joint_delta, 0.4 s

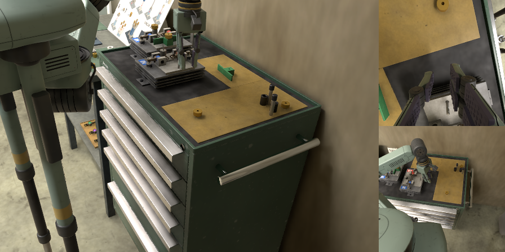R joints -54 115 60 114 50 101 46, 564 -95 107, -5 -8 -100, -89 46 0, 26. Torso joints 618. Base. Camera -111 -817 545, 57 60 -56, 74 -67 5

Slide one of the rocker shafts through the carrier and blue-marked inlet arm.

R551461501507552426148500 T499
